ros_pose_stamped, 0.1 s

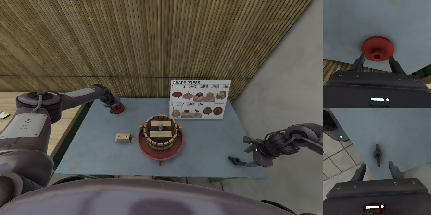R 324 -431 121, 0 0 -100, 96 -29 0, 66. L 649 434 50, 37 12 -92, -33 94 0, 70. Base. Camera 132 7 732, 62 6 -78, 10 -99 0
right_pose: {position: {x: 0.3245, y: -0.4313, z: 0.1212}, orientation: {x: -0.802, y: -0.598, z: -0.001, w: 0.001}}
right_gripper: {position: 0.0659}
left_pose: {position: {x: 0.6487, y: 0.4338, z: 0.0504}, orientation: {x: -0.165, y: 0.966, z: 0.031, w: 0.195}}
left_gripper: {position: 0.0696}
base: {forward: 0.0000, left: 0.0000, turn_left: 0.000}

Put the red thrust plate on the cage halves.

right_pose: {position: {x: 0.3242, y: -0.4312, z: 0.1213}, orientation: {x: -0.802, y: -0.598, z: -0.001, w: 0.001}}
left_pose: {position: {x: 0.6548, y: 0.4361, z: 0.0344}, orientation: {x: -0.165, y: 0.966, z: 0.032, w: 0.197}}
base: {forward: -0.0001, left: 0.0000, turn_left: 0.000}
